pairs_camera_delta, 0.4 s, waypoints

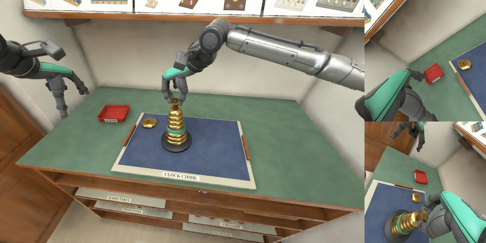R -21 -70 469, 1 74 68, -82 -38 43, 21, tips 16 30 124, 23 66 125, 5 65 125, -9 40 59, -21 40 53. L -325 -61 431, -2 74 67, 5 67 -74, 96, tips 15 12 123, 24 -105 124, 6 -106 125, -10 -40 66, -21 -39 60. Base. Camera 483, 1 -74 -68

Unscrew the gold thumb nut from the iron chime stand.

R: position x=+0 y=+2 z=+1 rotation rx=-0.4 ry=+6.3 rz=+6.6 grip=+6 thumb thumb_x=+1 thumb_y=-4 thumb_z=+0 index index_x=+0 index_y=+4 index_z=+0 middle middle_x=+0 middle_y=+4 middle_z=+0 ring ring_x=+0 ring_y=+0 ring_z=+2 little little_x=+0 little_y=+0 little_z=+1 | L: position x=+0 y=+0 z=+0 thumb thumb_x=+0 thumb_y=+0 thumb_z=+0 index index_x=+0 index_y=+0 index_z=+0 middle middle_x=+0 middle_y=+0 middle_z=+0 ring ring_x=+0 ring_y=+0 ring_z=+1 little little_x=+0 little_y=+0 little_z=+0 | base forward=+0 left=+0 turn_left=+0.0
